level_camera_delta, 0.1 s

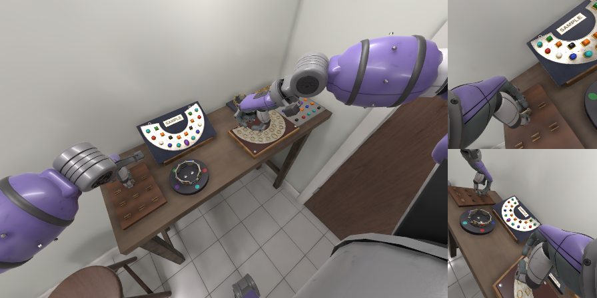R 80 380 379, 0 100 0, -86 0 50, 4, tips 18 33 106, 18 61 108, 6 44 74, -10 40 66. L -289 467 245, 5 100 -7, 62 -9 -78, 15, tips 15 -32 125, 23 -62 125, 6 -62 126, -10 -41 66. Base. Head -34 52. Camera 507, 0 79 62, 100 0 0

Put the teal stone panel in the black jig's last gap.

R500500500t500500500i500500500m500500500r500500500 L500500500500500500488t500493500i500504501m500506500r500500500
